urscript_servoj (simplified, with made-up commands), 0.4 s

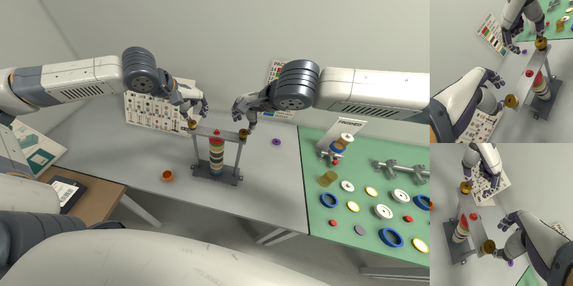R joints 104 30 -97 115 69 -58 54, 497 25 306, 4 3 -100, 76 65 5, 50, tips 13 12 124, 24 77 125, 7 77 126, -10 40 66, -21 39 60. L joints 101 66 -94 126 77 -57 32, 488 185 304, 4 -3 -100, -83 55 -5, 35, tips 6 -28 122, 24 -77 126, 6 -77 125, -10 -40 66, -21 -39 59. Torso joints 729. Base. Head 15 51. Camera 123 20 655, 61 16 -78, 26 -97 0
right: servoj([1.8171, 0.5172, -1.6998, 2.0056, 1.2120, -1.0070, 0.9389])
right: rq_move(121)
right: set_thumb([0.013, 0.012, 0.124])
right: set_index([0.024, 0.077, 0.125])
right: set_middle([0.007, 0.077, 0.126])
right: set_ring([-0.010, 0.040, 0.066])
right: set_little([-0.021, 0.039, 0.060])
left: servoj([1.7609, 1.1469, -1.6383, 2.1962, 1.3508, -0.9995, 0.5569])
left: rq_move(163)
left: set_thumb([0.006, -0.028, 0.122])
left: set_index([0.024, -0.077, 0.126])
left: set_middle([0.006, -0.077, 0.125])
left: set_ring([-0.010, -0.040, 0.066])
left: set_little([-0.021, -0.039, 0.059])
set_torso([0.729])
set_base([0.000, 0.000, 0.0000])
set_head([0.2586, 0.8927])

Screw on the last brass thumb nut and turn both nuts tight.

right: servoj([1.8184, 0.5093, -1.6942, 2.0600, 1.1836, -1.0353, 1.0110])
right: rq_move(118)
right: set_thumb([0.026, 0.011, 0.125])
right: set_ring([-0.010, 0.040, 0.065])
left: servoj([1.7565, 1.2168, -1.6231, 2.2830, 1.3484, -1.0127, 0.5677])
left: rq_move(142)
left: set_thumb([0.015, -0.018, 0.124])
left: set_middle([0.006, -0.077, 0.126])
